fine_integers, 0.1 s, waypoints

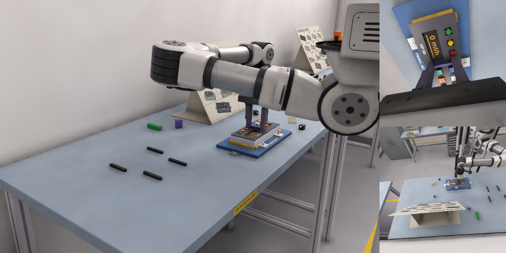R 547 -267 54, 0 0 -100, 100 -2 0, 39. Base. Camera 101 680 416, 56 -76 -34, -80 -60 0
54668,-26712,5397,-22376,-22000,10,3871,0,0,0

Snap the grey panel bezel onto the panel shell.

54692,-26709,5284,-22421,-21949,127,4871,34,-38,-5
